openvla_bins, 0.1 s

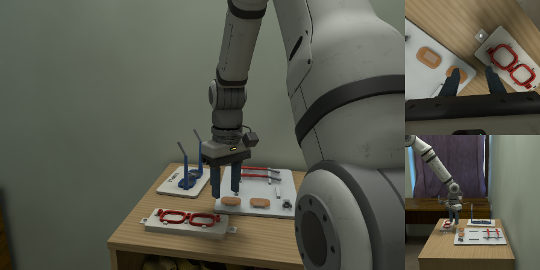R 54 128 785, 0 96 27, -82 15 -55, 46. Base. Camera 1310, 0 -96 -27

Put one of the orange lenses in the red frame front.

141 125 133 128 100 119 107 128 128 128
